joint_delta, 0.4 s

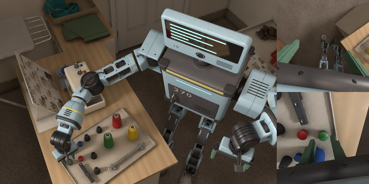R joints 86 43 -78 54 -101 78 122, 586 -432 55, 0 0 -100, 93 -36 0, 36. L joints -6 136 42 115 -49 79 -128, 388 254 406, 1 -1 -100, 7 -100 1, 110. Torso joints 468. Base. Camera 961 176 1430, -54 -30 -79, -50 87 1

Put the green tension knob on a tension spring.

R475475499451498465477500
